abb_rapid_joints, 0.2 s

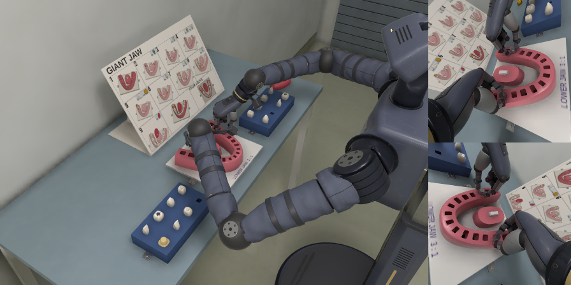R joints 75 27 -81 92 64 -58 22, 581 -1 71, 0 0 -100, 70 71 0, 4, tips 16 34 124, 15 61 125, 6 45 63, -10 41 57, -22 41 51. L joints 49 37 -43 96 64 -74 -9, 579 148 72, 0 0 -100, -65 76 0, 5, tips 15 -32 123, 16 -60 125, 7 -44 63, -10 -41 57, -21 -41 52. Torso joints 655. Base. Camera 15 943 1020, 40 -62 -68, -84 -55 1
T_ROB_R: MoveAbsJ [74.9,26.6,-81.1,91.7,63.6,-57.7,22.0], vmax, fine, tool0;
T_ROB_R: g_MoveTo 4.1;
T_ROB_R: Set_thumb [15.9,34.0,123.9];
T_ROB_R: Set_index [15.5,61.4,124.8];
T_ROB_R: Set_middle [6.2,44.7,63.0];
T_ROB_R: Set_ring [-10.1,41.4,56.5];
T_ROB_R: Set_little [-21.7,41.1,51.3];
T_ROB_L: MoveAbsJ [49.4,36.9,-42.5,96.3,64.4,-74.0,-9.1], vmax, fine, tool0;
T_ROB_L: g_MoveTo 4.9;
T_ROB_L: Set_thumb [15.2,-32.4,123.4];
T_ROB_L: Set_index [16.3,-60.1,124.9];
T_ROB_L: Set_middle [6.7,-44.5,63.5];
T_ROB_L: Set_ring [-9.6,-40.8,57.0];
T_ROB_L: Set_little [-21.4,-40.6,51.5];
Set_torso [654.7];
Set_base [0.0,0.0,0.0];

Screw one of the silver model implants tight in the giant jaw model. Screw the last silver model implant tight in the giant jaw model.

T_ROB_R: MoveAbsJ [74.2,23.5,-81.3,95.7,46.9,-70.2,52.8], vmax, fine, tool0;
T_ROB_R: g_MoveTo 0.0;
T_ROB_R: Set_thumb [16.5,47.5,119.2];
T_ROB_R: Set_index [17.9,49.9,120.8];
T_ROB_R: Set_middle [6.1,44.9,63.0];
T_ROB_R: Set_ring [-10.1,43.3,55.5];
T_ROB_R: Set_little [-21.7,42.1,50.3];
T_ROB_L: MoveAbsJ [53.5,34.6,-43.4,85.5,80.0,-79.1,-38.2], vmax, fine, tool0;
T_ROB_L: g_MoveTo 0.0;
T_ROB_L: Set_thumb [16.2,-43.5,120.0];
T_ROB_L: Set_index [18.0,-48.1,120.9];
T_ROB_L: Set_middle [6.6,-45.1,62.8];
T_ROB_L: Set_ring [-10.4,-41.4,56.4];
T_ROB_L: Set_little [-21.1,-40.5,51.4];
